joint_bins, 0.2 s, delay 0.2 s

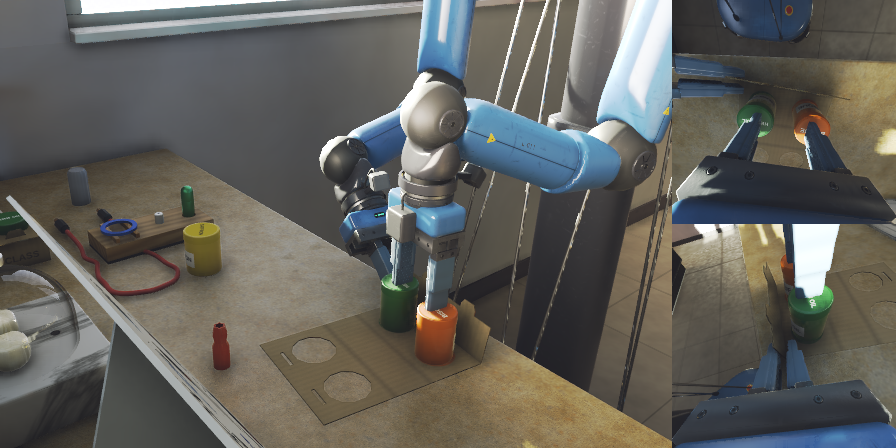R joints -20 -4 92 50 -69 104, 404 69 24, 8 79 -61, 100 -10 1, 14. L joints -10 5 107 0 -112 5, 452 150 79, 0 0 -100, 9 100 0, 61. Torso joints 821. Base. Camera 961 672 499, -53 -74 -42, -82 58 2

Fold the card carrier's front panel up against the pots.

128 129 128 127 127 129 0 128 128 128 128 128 128 166 128 128 128 128
